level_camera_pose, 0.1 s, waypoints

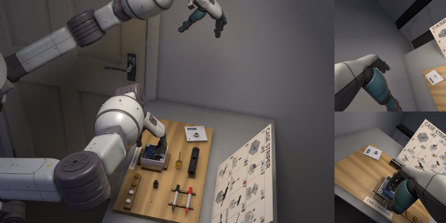R -13 1059 1101, -24 97 5, 96 24 -11, 47, tips 21 32 153, 36 105 156, 9 94 157. L 167 681 1333, -21 93 30, -97 -16 -21, 119, tips 21 14 152, 30 -130 154, 6 -130 154. Base. Camera 1157, 4 63 78, 100 -6 0
R497765525476597505596524489047t500500500i500500500m500500500 L542670583479593530403484479119t500500500i500500500m500500500 B500500500

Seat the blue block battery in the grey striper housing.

R498763525477597505597523498052t500498500i500499499m500500499 L541670583479593529403485480119
